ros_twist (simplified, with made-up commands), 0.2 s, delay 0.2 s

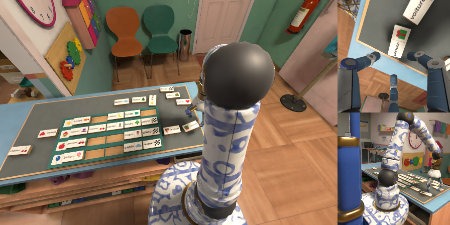R 406 -84 80, -1 0 -100, 100 0 -1, 65, tips 0 -41 147, 35 20 146, -35 21 147. Base. Camera 14 138 663, 61 -11 -79, -18 -98 0

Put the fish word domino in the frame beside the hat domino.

twist: {linear: {x: -0.001, y: 0.020, z: -0.011}, angular: {x: 0.00, y: 0.00, z: 0.13}}
gripper: {position: 0.065}
thumb: {thumb_x: 0.000, thumb_y: 0.000, thumb_z: 0.000}
index: {index_x: 0.000, index_y: 0.000, index_z: 0.000}
middle: {middle_x: 0.000, middle_y: 0.000, middle_z: 0.000}
cmd_vel: {linear: {x: 0.000, y: 0.000}, angular: {z: 0.00}}
